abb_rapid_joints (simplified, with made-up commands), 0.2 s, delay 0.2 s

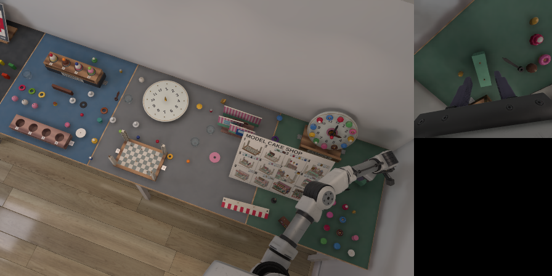R joints 10 101 124 46 -122 -75 -117, 846 -333 84, 1 0 -100, -93 36 -1, 47. Torso joints 652. Base. Camera 186 239 1643, 34 9 -94, 35 -94 3
MoveAbsJ [10.0,100.8,123.6,45.6,-121.8,-75.0,-117.1], v10, fine, tool0;
g_MoveTo 47.3;
Set_torso [652.0];
Set_base [0.0,0.0,0.0];

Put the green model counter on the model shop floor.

MoveAbsJ [10.4,96.6,123.4,44.2,-119.3,-72.4,-117.1], v100, fine, tool0;
Set_base [0.0,0.2,0.0];
